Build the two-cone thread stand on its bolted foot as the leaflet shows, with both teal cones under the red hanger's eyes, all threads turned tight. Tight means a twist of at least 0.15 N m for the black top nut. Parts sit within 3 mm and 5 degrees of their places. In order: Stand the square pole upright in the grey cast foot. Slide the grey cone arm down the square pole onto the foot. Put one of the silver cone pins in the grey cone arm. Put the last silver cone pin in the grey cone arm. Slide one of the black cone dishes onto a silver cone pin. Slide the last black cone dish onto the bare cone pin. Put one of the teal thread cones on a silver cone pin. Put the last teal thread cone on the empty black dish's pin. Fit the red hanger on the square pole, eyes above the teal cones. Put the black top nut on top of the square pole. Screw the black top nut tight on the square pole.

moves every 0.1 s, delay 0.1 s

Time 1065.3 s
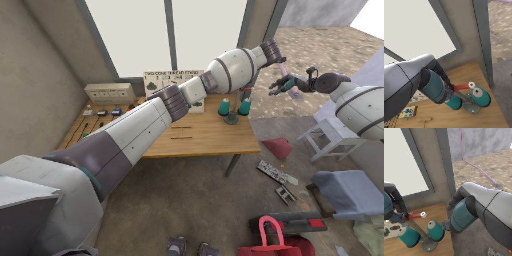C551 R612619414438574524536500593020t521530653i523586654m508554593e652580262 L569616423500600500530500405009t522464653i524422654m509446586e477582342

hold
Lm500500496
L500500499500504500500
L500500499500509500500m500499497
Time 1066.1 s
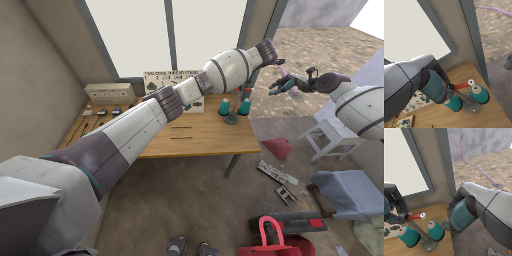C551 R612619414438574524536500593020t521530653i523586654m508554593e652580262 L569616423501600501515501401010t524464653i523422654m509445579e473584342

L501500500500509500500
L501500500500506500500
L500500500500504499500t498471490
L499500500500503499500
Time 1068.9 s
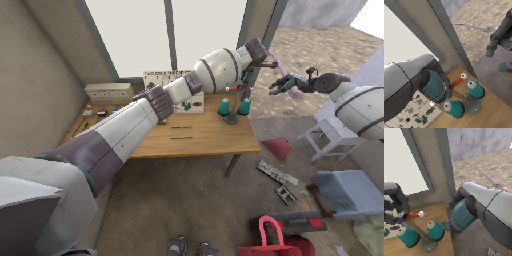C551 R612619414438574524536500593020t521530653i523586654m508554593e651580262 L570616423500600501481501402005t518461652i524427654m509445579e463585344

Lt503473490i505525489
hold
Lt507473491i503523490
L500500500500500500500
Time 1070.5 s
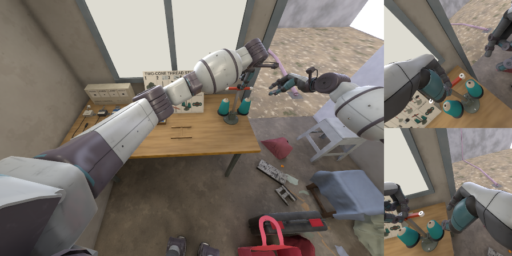C551 R612619414438574524536500593020t521530653i523586654m508554593e651580263 L571616422501600501480502402000t520456651i527438650m509445585e464585344

Lt500512502i497475504m500500506
Li497491501
Lt500500501i498501500m500501502
L501499499500499500500t501499500i500505499
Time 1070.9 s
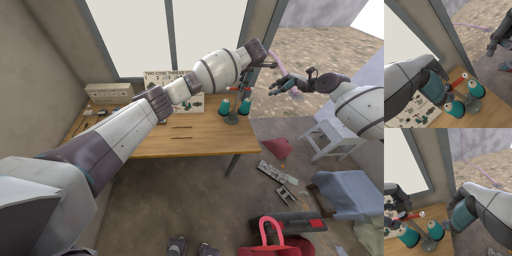C551 R613619414438574524536500593020t521530653i523586654m508554593e652580262 L570616423501600501480501402025t520472653i523408656m509445592e464585343

L500500500499494500500t501498500
L498500501499488500500i500502500
L498500501500483500500
L499500501500480500500i499501500
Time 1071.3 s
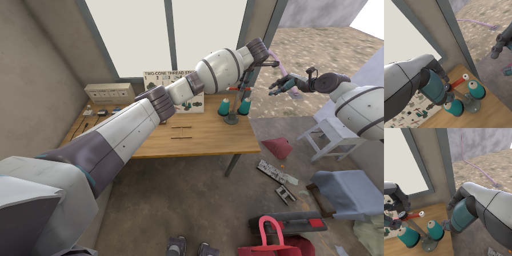C551 R613619414438574524536500593020t521530653i523586654m508554593e652580262 L569616423501600500492500400021t521470653i523413655m509446593e466585343

L500500501500480500500t500499500
L501499501500481500500i500501500
L500500500500483501500i500501500
L500500500500487501500
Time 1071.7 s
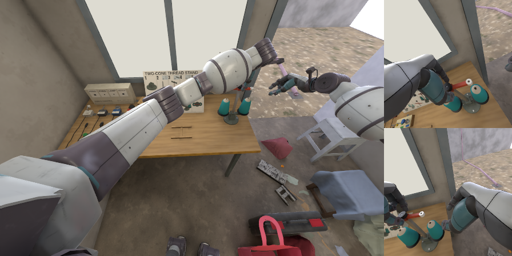C551 R612619414438574524536500593020t521530653i523586654m508554593e652580262 L569616423502600500520500402019t521470653i522414655m509446592e473584342

L500500500500493500500
hold
hold
hold
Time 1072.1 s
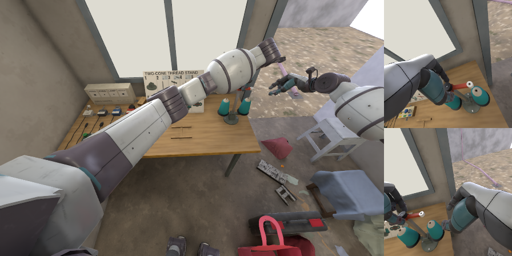C551 R612619414438574524536500593020t521530653i523586654m508554593e652580262 L569616423501600500529500404019t521470653i522414655m509446592e477583341

hold
hold
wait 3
L498500501
L496500502500499501500
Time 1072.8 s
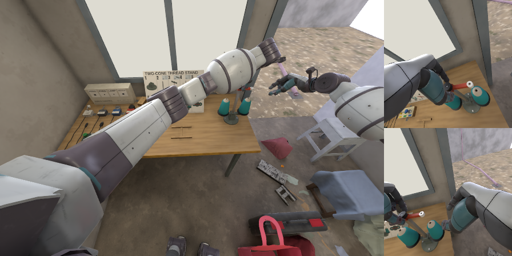C551 R612619414438574524536500593020t521530653i523586654m508554593e652580262 L569616423501600500529500404019t521470653i522414655m509446592e477583341

L496500502
hold
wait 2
Lt500497500i500505500
Lt500495500i501506500
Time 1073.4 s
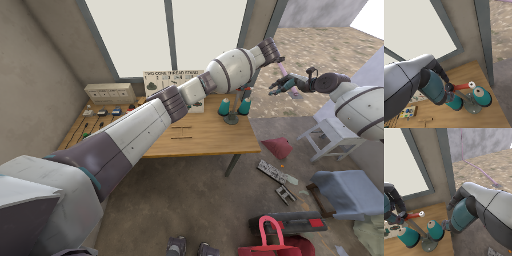C551 R612619414438574524536500593020t521530653i523586654m508554593e652580262 L568616424500600500530500405019t521470653i522414655m509446592e477583341

Li501507500
Lt500496500i501507500
Lt500499500i500502500
Lt501489497i502511496m500500498
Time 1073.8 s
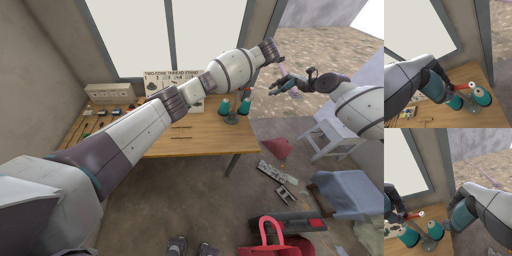C551 R612619414438574524536500593020t521530653i523586654m508554593e652580262 L568616424500600500530500405012t521466653i523421656m509446592e477583341

Lt502477493i503522492m500500496
Lt503470489i505529488
Lt503471490i505528489m500500496
Lt503471490i505529489m500500496
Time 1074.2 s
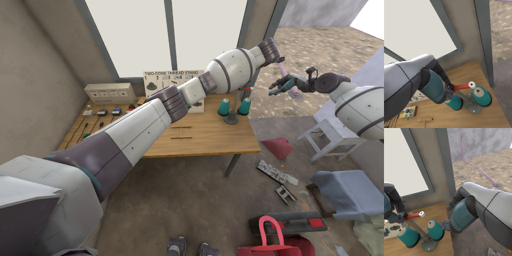C551 R612619414438574524536500593020t521530653i523586654m508554593e652580262 L568616424500600500530500405009t521464653i523422655m509446589e477583341

Lm500500496
Lm500500496
hold
L501500500500503500500m500500496e495498502
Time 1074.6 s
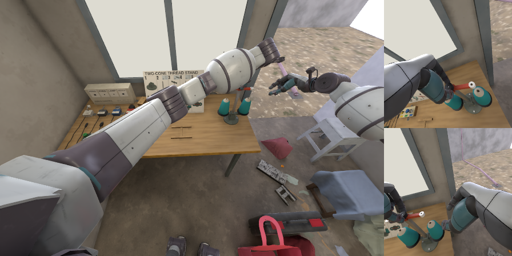C551 R612619414438574524536500593020t521530653i523586654m508554593e652580262 L568616424500600500530500405009t521464653i523423655m509446584e477583341

L502500499500507500500
L502500498500510500500
L503500497500511499500m500499498
L502500498500511499500
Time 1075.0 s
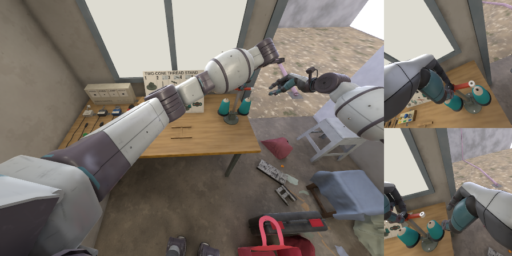C551 R612619414438574524536500593020t521530653i523586654m508554593e652580262 L568616424500600500522500402009t522464653i523422655m509446580e474583342

L501500499500511500500
L500500500500511500500
L500500500500511499500
L500500501500510499500
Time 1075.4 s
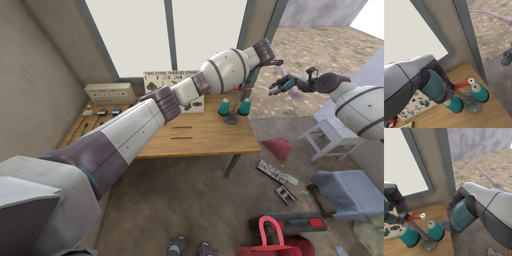C551 R612619414438574524536500593020t521530653i523586654m508554593e652580262 L569616423500600501507501400010t525464653i523423655m509445579e470584343

L500500500500507500500
L501500500499505500500t496471489m500499500
L501500500500500500500
hold
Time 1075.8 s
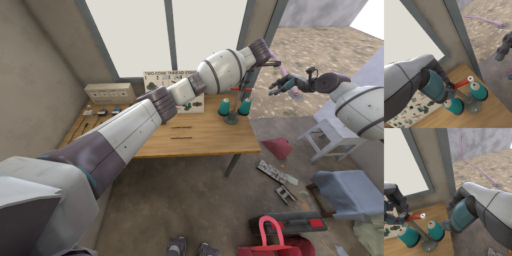C551 R613619414438574524536500593020t521530653i523586654m508554593e652580262 L569616423500600501496501400010t527464653i523422655m509445579e467585343

L500500500t494471490i505530488
hold
hold
L500500501500504500500
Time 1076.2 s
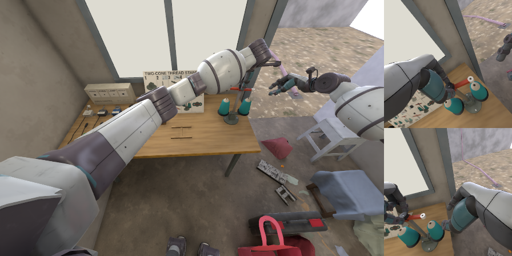C551 R612619414438574524536500593020t521530653i523586654m508554593e652580262 L569616423500600501498501400010t526464653i523422655m509444579e467585343

L501500501500508500500
hold
Lt493471490
hold
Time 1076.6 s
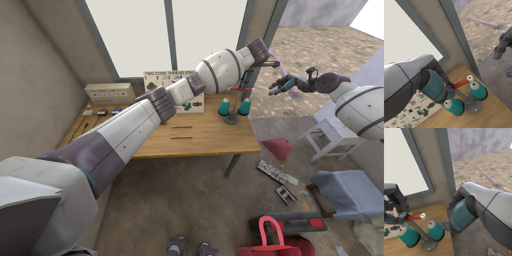C551 R613619414438574524536500593020t521530653i523586654m508554593e652580262 L569616423500600501492501400010t527464653i523422655m509444579e466585343

hold
L500500500500505500500
L499500500500508500500
L498500501500507500500
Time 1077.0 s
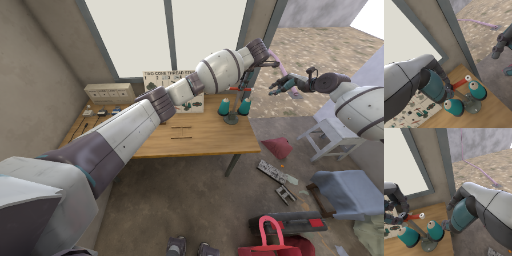C551 R612619414438574524536500593020t521530653i523586654m508554593e651580262 L569616423500600501488501401010t522463653i523423655m509444579e465585343

hold
hold
hold
L498500500500504500500
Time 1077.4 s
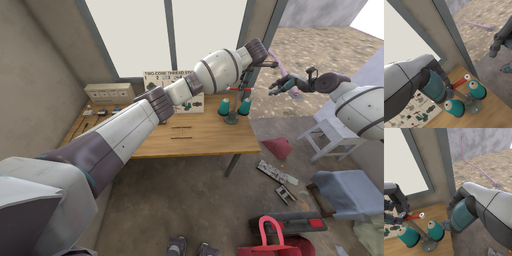C551 R612619414438574524536500593020t521530653i523586654m508554593e652580262 L569616423500600501485502401010t523463653i523423655m509444579e464586343

L498500500500508500500
hold
hold
hold
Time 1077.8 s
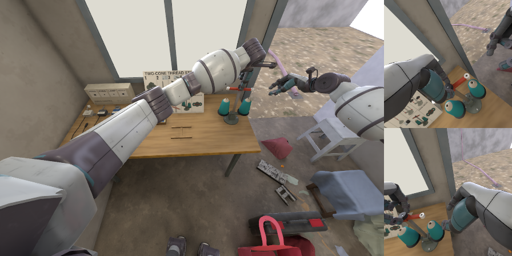C551 R612619414438574524536500593020t521530653i523586654m508554593e652580262 L569616423500600502479502402010t524463653i523422655m509444579e463586343

hold
Lt497485496i503516495
Lt501500500i500501500
Lt500501500i500499500
hold
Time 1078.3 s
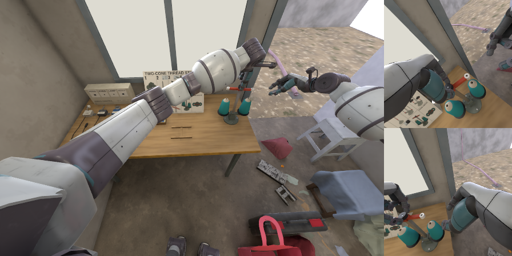C551 R612619414438574524536500593020t521530653i523586654m508554593e652580262 L569616423500600502478502402011t525464653i523422655m509444579e463586343

Lt498500500i500500499
L500500500500501500500t499501500i500499500
Lt499504500i499495500m500500501
Lt498505500i499494500m500501506
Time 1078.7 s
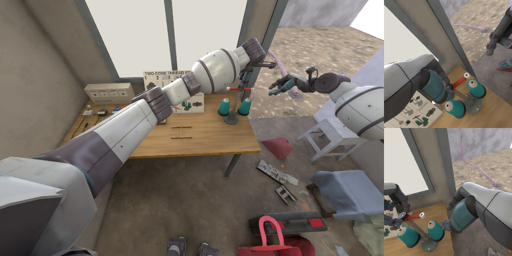C551 R612619414438574524536500593020t521530653i523586654m508554593e652580262 L569616423500600502477502403014t524466654i523420655m509444579e462586343

Lt498503500m500500507
Lt498500500i500499500m499500507
L500500501499496500500m499500505
L500500501499490500500
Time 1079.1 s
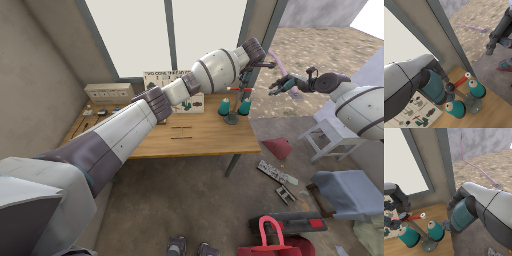C551 R612619414438574524536500593020t521530653i523586654m508554593e652580262 L569616423500600502477502403021t522470654i522414655m509444586e462586343

L500500501500485500500m500500503
L500500500500481500500m500500503
L499500501500479500500e518495498
L499500501500479500500m500500502
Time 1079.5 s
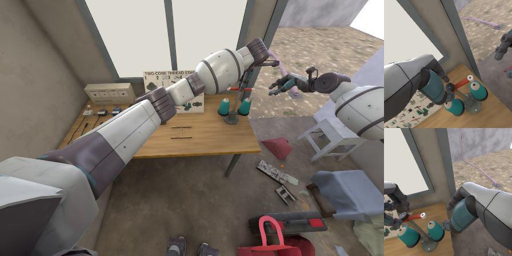C551 R612619414438574524536500593020t521530653i523586654m508554593e652580262 L568616424501600500497500400019t522469654i523414655m508445590e467586343

L499500502500481501500m500501502
L500501501500483501500
L500500500500488501500
hold
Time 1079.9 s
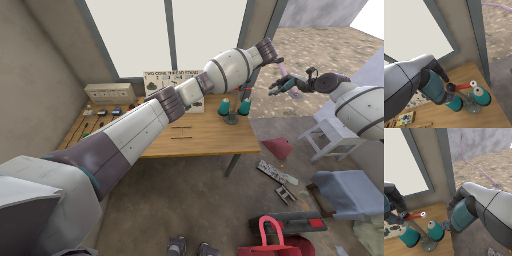C551 R612619414438574524536500593020t521530653i523586654m508554593e652580262 L568616424501600500525500403019t522469654i523414655m508446593e475584342

L499500500500499500500
hold
hold
hold
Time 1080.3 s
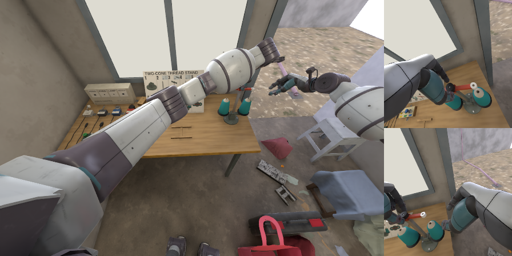C551 R612619414438574524536500593020t521530653i523586654m508554593e652580262 L568616424501600500530500405019t522469654i523414655m508446593e477584341

hold
hold
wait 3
L503500499
L505500499
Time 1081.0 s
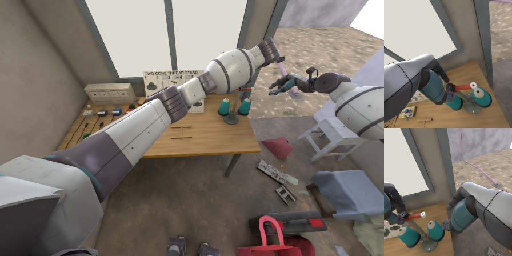C551 R612619414438574524536500593020t521530653i523586654m508554593e652580262 L568616424501600500530500404019t522469654i523414655m508446593e477583341

hold
hold
hold
Lt500497500i500502500
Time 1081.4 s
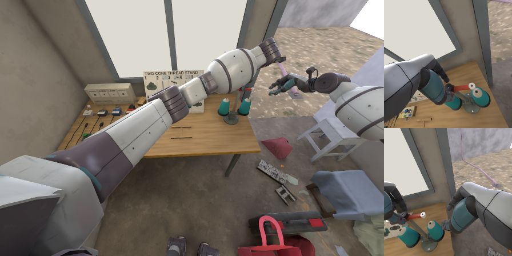C551 R612619414438574524536500593020t521530653i523586654m508554593e652580262 L569616424501600500530500404019t522469654i523414655m508446593e478583341

Lt500494500i501506500
hold
Lt500499500i501506500
Li500503500
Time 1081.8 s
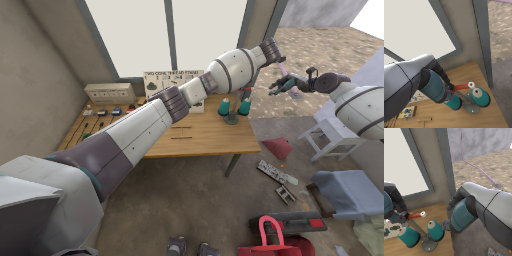C551 R612619414438574524536500593020t521530653i523586654m508554593e652580262 L569616424501600500530500404012t522465654i524419655m508446593e478583341

L500500500t501488497i501510497m500500498
Lt502476493i503520493m500501496
Lt503468489i505528489
Lm500500496
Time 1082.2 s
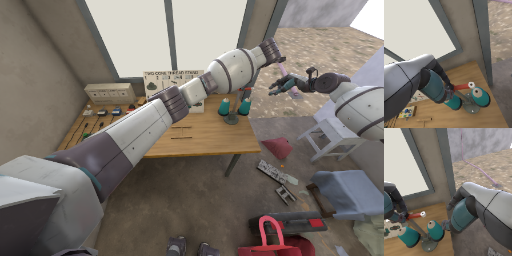C551 R612619414438574524536500593020t521530653i523586654m508554593e652580262 L569616424501600500530500405009t522464653i524422655m508446590e478583341

Li504528489m500500496
Lm500500496
Lm500500496
hold
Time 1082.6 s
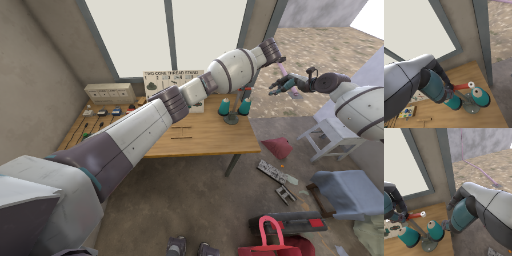C551 R612619414438574524536500593020t521530653i523586654m508554593e652580262 L569616424501600500530500405009t521463653i523422655m509446585e478583341

Lm500500496
L500500499500504500500
L500500499500508500500m500499497
L500500498500511500500
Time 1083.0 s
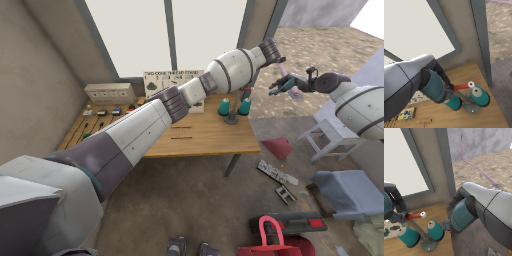C551 R612619414438574524536500593020t521530653i523586654m508554593e652580262 L569616424501600500526500403009t521463653i523422655m509446581e477584341

L499500499500511500500
L499500499500511500500m500499499
L500500500500511500500e487500504
L500500500500511500500
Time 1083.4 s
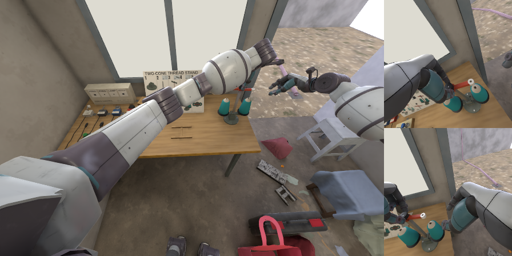C551 R612619414438574524536500593020t521530653i523586654m508554593e652580262 L569616423500600500511500401010t524463653i523422654m509445579e473585342

L500500500500511499500
L500500501500509499500
L500500501499506500500t497470489
L501500500499504500500
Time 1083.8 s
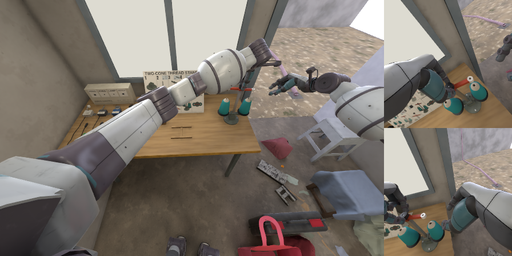C551 R613619414438574524536500593020t521530653i523586654m508554593e652580262 L569616423501600501497501400010t527463653i523422654m509444579e468585343

L501500500500499500500
Lt495470489i505529489
hold
hold
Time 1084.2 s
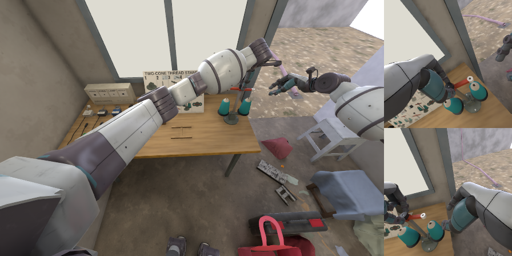C551 R612619414438574524536500593020t521530653i523586654m508554593e652580262 L569616423500600500498500400010t527463653i523422655m509444579e468585343

Lt494470489
L500500501500502500500
L500500501500505500500
L500500500500508500500
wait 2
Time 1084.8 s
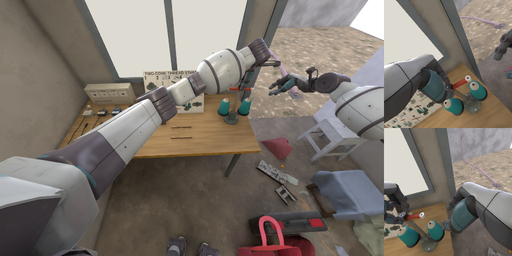C551 R612619414438574524536500593020t521530653i523586654m508554593e652580262 L569616423500600501493501400009t523462653i523422655m509444579e467585343

hold
L499500500500505500500
L499500501500508500500
L498500501500506500500
